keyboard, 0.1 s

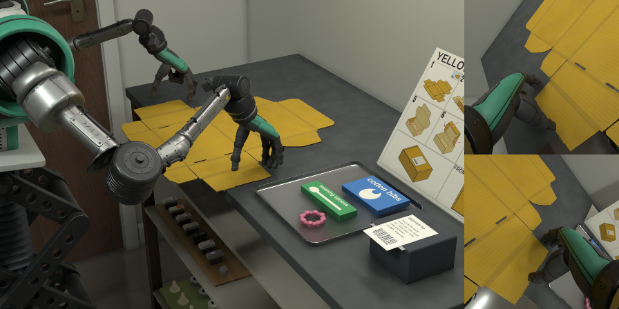R 16 825 1582, -16 98 -13, 77 21 60, 78, tips 15 0 124, 21 92 126, 4 93 126, -12 95 122, -28 96 107. L -197 824 2009, -20 98 -5, -95 -21 -23, 89, tips 15 6 124, 24 -98 126, 6 -99 125, -10 -41 66, -22 -39 60. Base. Camera 1679, -2 45 89, 100 3 0

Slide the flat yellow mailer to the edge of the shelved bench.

R> d6 r6 w1 i3 q3 l1 middle 0 1 1 L> d3 r3 s23 e4 l2 z2
